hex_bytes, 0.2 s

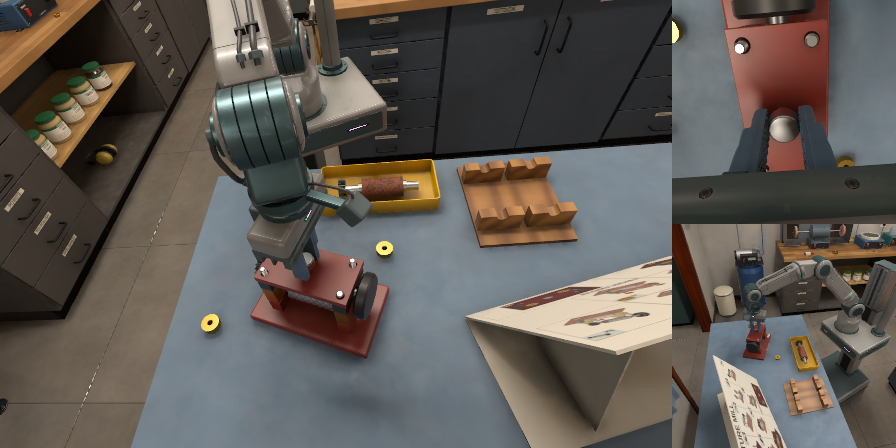R -92 411 270, 0 100 -1, -36 -1 -93, 23. Camera 548, -10 77 63, 99 12 0

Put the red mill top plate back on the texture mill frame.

8028047DA800800800E0C
